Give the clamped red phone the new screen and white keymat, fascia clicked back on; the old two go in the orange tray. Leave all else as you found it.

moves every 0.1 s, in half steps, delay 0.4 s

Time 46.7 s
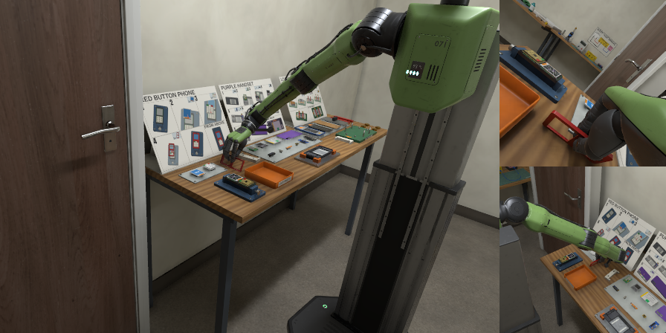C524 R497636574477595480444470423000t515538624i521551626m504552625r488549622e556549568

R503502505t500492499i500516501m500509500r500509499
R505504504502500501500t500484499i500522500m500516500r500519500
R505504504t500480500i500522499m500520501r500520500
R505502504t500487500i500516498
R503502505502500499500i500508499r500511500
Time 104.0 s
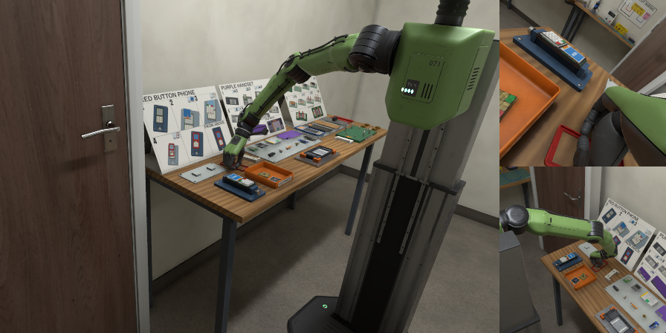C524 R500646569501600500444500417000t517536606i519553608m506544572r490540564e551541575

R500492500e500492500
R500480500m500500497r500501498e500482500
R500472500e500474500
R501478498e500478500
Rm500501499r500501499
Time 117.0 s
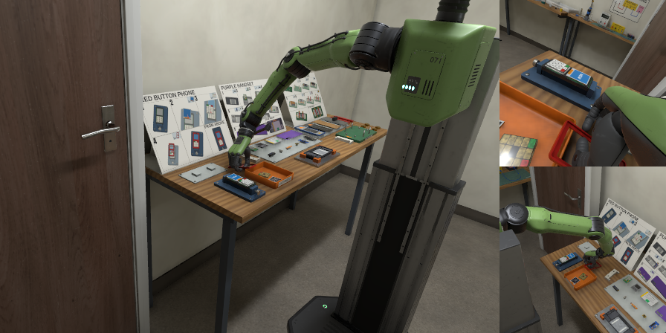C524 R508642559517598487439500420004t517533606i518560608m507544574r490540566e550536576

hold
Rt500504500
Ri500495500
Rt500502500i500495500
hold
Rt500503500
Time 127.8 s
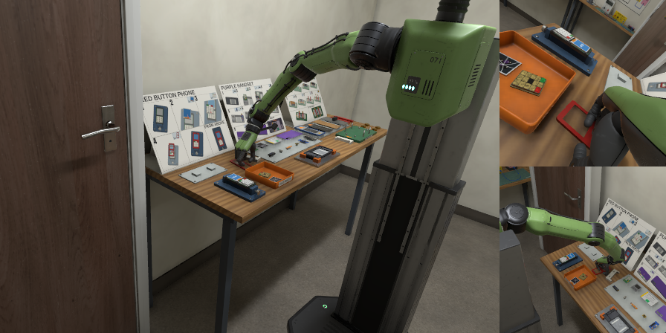C524 R512645583508600501439506421016t518525606i517569608m507544575r490540566e556539578

hold
hold
hold
R502496501
R502486501e500484500
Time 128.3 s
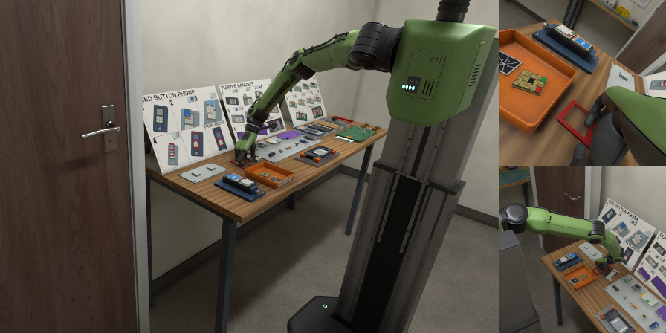C524 R512644583511599505439510421017t518525606i517569608m507544575r490540566e555537578

R501468498e500468500
R501452498e498454499
R502442499e496448499
R502442499e496450499
R501448498e498452499
R501450498e498454499
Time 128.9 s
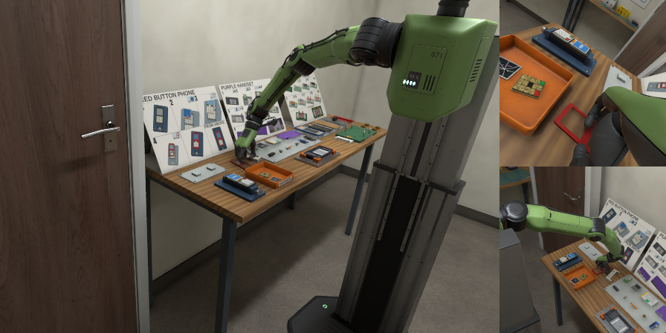C524 R512640583511599505439511421016t518525606i517569608m507544575r490540566e554534578

R502452499e500454500
R502456499e502458501
R502468499e506466502
hold
hold
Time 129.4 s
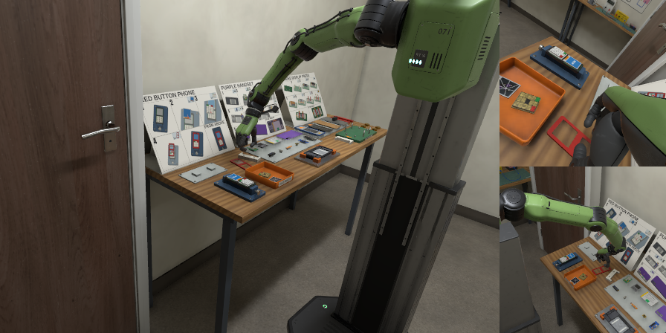C524 R512627583512599504440511421016t518525606i517569608m507544575r490540566e554520578

hold
hold
hold
R501502496499502502500t499495500i499505500
R500508494499504504500t498490501i498510500
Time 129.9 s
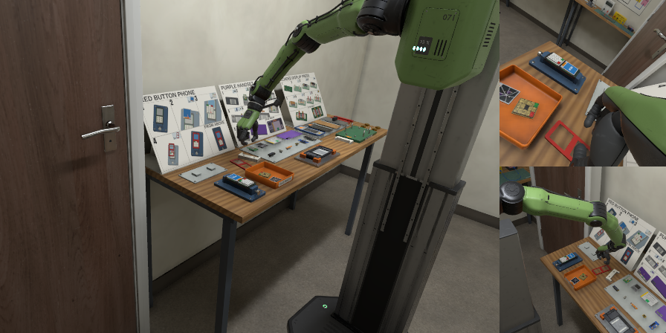C524 R512621583511599505439511421016t518525606i517569608m507544575r490540566e554514578

R498518491498508508500
R497528489497512510500i499506500
R498536487495516511500
R496540484494518513500
R496540486494518513500
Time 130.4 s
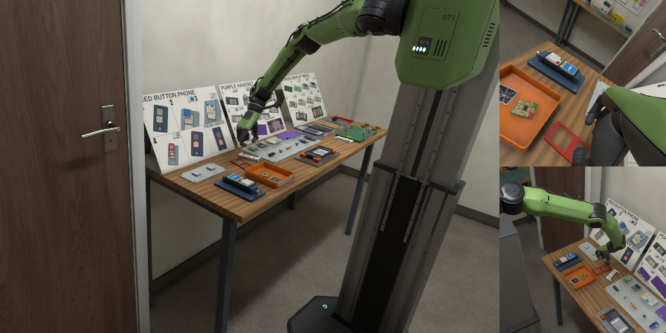C524 R512623582510599504438509422026t516518607i516575608m507544575r490540566e555515578

R496536486495514511500
R497528489498510508500
R498518493498506506500
R499508498
R500502500
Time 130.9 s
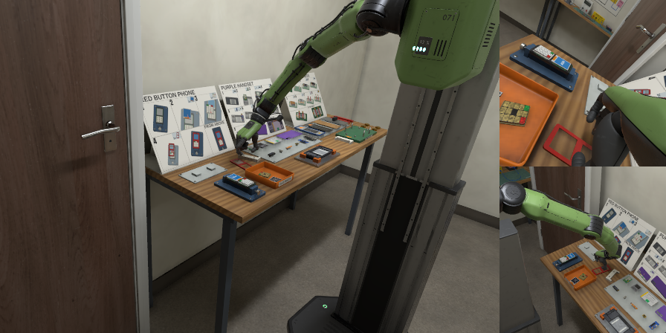C524 R511632579500600498427498432031t516515608i516579608m507544575r490540566e562526576

hold
hold
R502500501500502500500
R504502501
hold
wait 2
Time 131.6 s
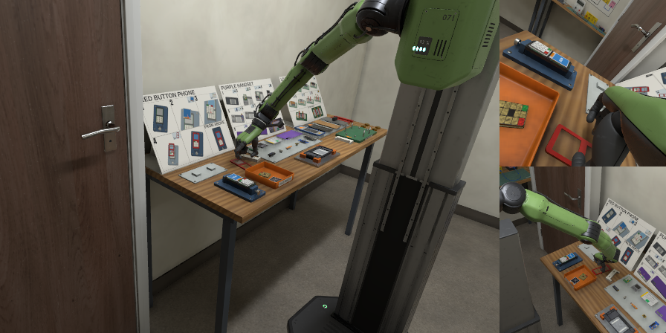C524 R510636577496600497424495435031t516515608i516579608m507544575r490540566e564531574

R500504500
R500516500e500516500
R500534500e500532500
R500544500e498542501
R498538501e498538501
R498522501e498522501
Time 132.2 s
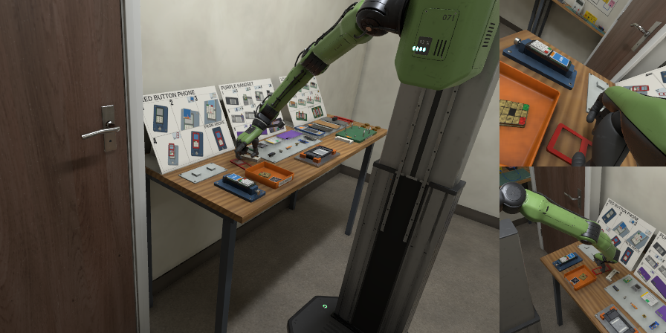C524 R511636577496600497424495436031t516515608i516579608m507544575r490540566e565532573

R500508500
R502500499
hold
hold
hold
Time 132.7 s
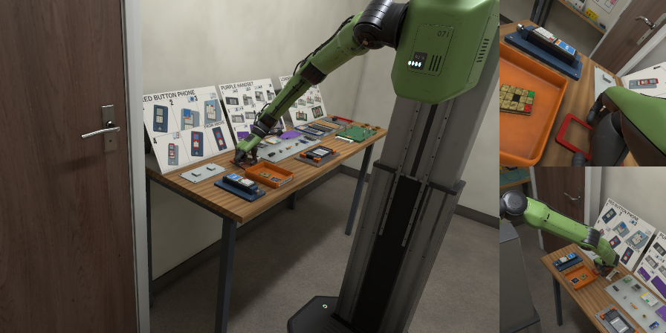C524 R511645578496600497424495436031t516515608i516579608m507544575r490540566e564541573

Rt501505499i501495500
hold
hold
Rt500501499i500499499
Rt500503499i500496498m500500498r500500499
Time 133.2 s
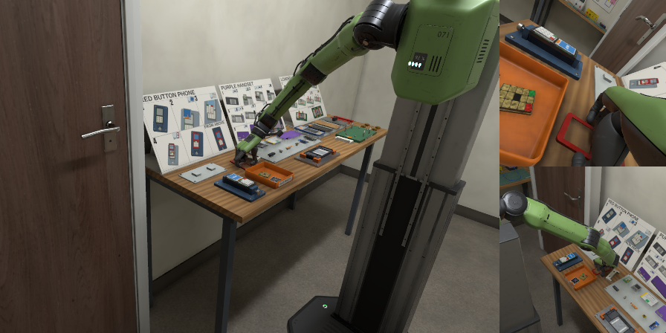C524 R511645578496600497424495436032t516515607i516579608m507544575r490540566e564541573

Rt500504499i501495498m500500497r500500497
Rm500500497
Rt500505499i501494498m500500497r500500497
Ri501493498m500500497r500500497
Rm500500497
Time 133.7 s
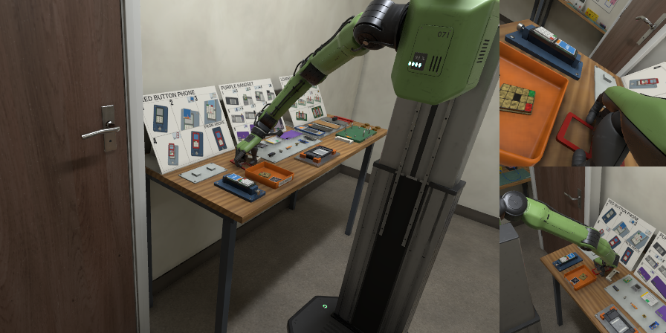C524 R511645578496600497424495436027t516518606i516576608m507544574r490540566e564541573

Rm500500497r500500497
R500496500
R500482500m500500497r500501497e500482500
R501464498e500464500
R502452499m500500497r500501498e500452500
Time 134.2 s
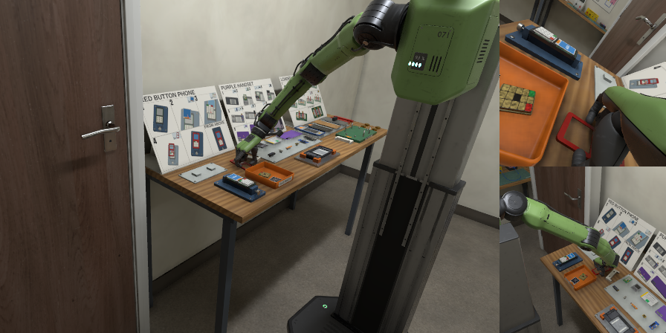C524 R511645577496600497424495436027t517518607i517576608m507544569r490540561e564541573

R502450499e499450502
R502456499m500501498r500501499e500456500
R501472498e500470500
hold
Rm500501499r499501499
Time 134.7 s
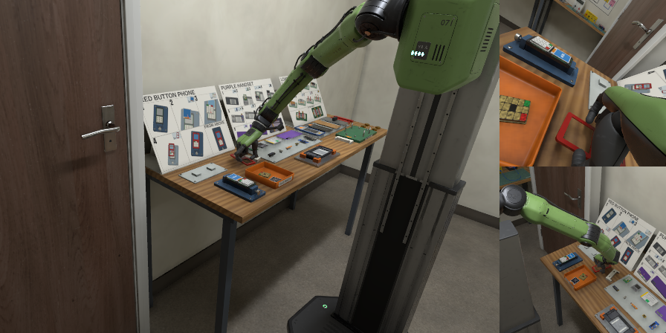C524 R511637578496600497424495436027t517518607i517576608m507544565r490541557e564534574

hold
hold
hold
R496500491500498500500
R493500475
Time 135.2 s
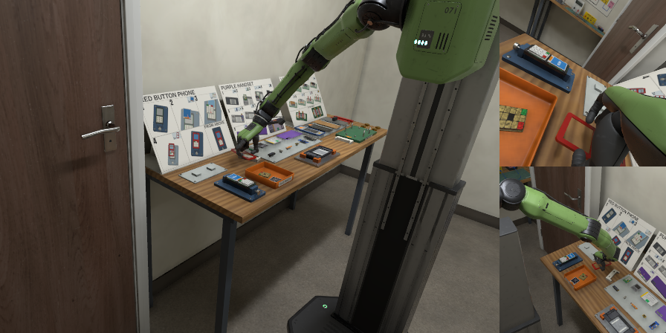C524 R511633577496600497424495436028t517518607i517576608m507545563r489543556e565528573

R487498452501496498500
R483496430499492498500
R482494413498490499500
R484490404499490498500
R488484399499490498500
R494480398499490498500
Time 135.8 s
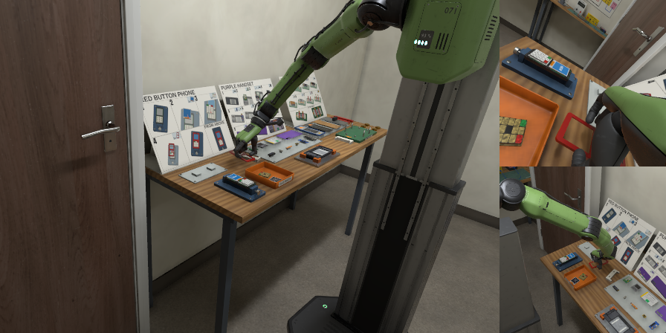C524 R509633570497600497425496434028t517518607i517576608m507546563r489543556e564527574

R502478401499490498500
R506474400499490498500
R511472407499492498500
R513472419499492498500
R511478443498494499500
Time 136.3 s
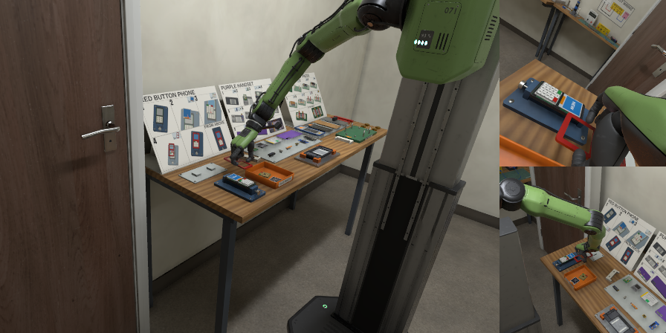C524 R506629545499600496431496427028t517518607i517576608m507546563r489543556e559521575

R509486463498496499500
R505492483
hold
hold
hold
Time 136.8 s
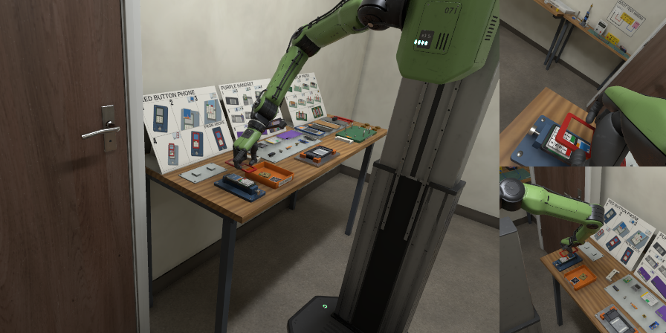C524 R509623525500600495436496423028t517518607i517576608m507546563r489543556e555517575

R500504500
R500518500e500518500
R500536500e502536501
R500548500e502548501
R499546498e500546500
R499536498e496536499
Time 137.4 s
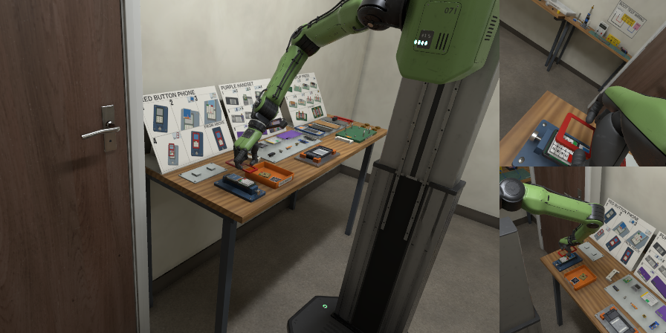C524 R510622523500600495436496423028t517518607i517576608m507546563r489543556e554517575

R501520498e496520499
hold
hold
R502496501
R502496501499500498500
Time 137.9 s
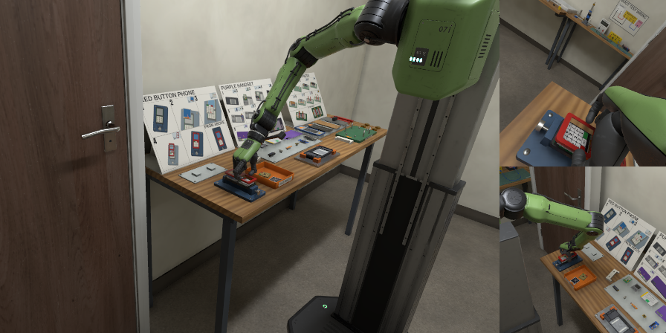C524 R510633523500600494436496423028t517518607i517576608m507546563r489543556e554527575

hold
hold
hold
R498500499
hold
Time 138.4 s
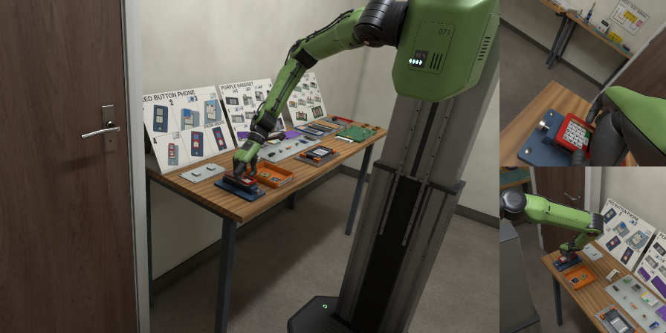C524 R510633523501600494436496423028t517518607i517576608m507546563r489543556e554527575

hold
hold
hold
R502500499
hold
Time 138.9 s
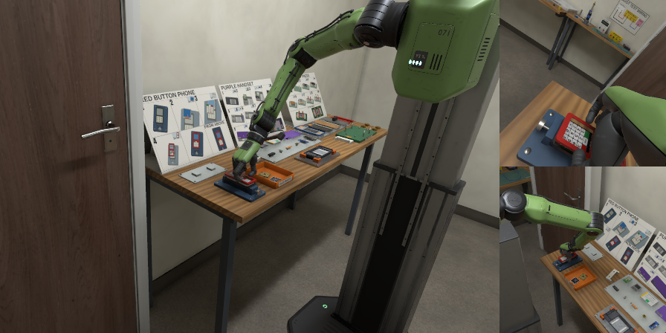C524 R510633523502600494436496423028t517518607i517576608m507546563r489543556e553527575

hold
hold
R500502500
R500508500e498508499
R500514500e498514499
R500512500e498510499
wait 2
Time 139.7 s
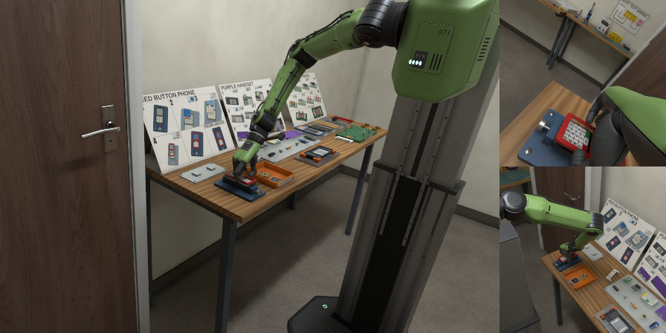C524 R510633523501600494436496423028t517518607i517576608m507546563r489543556e554527575

Rt499505499i500494499
Rt499502500i500498500
Rt500499500i500501500
Rt499498501i500502500
Rt500497501i500503501
hold
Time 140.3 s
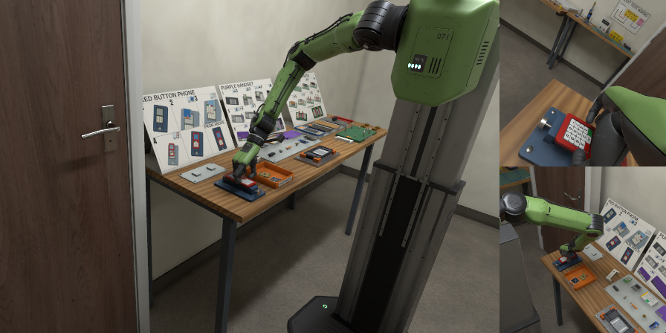C524 R510635523502600494436496423028t517518607i516576608m507546563r489543556e553529575

Ri500501500m500499504r500499504
Rm500498507r500499505
Rm500498507r501499505
Rm500499507r501499505
Rr500499505
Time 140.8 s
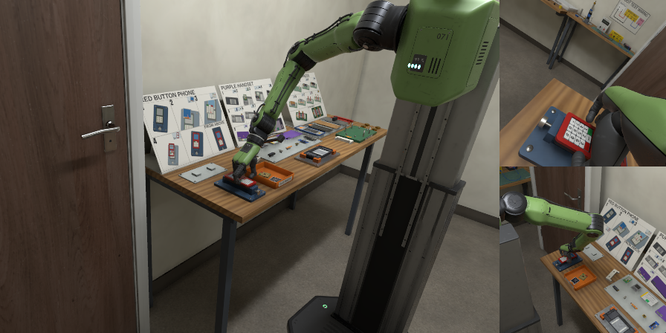C524 R510635523502600494436496423032t516516608i516579609m507546563r489543556e554529575

Rm500500504r500499504
R501494498t499500500
R501488498
R500486500
Rr500500501
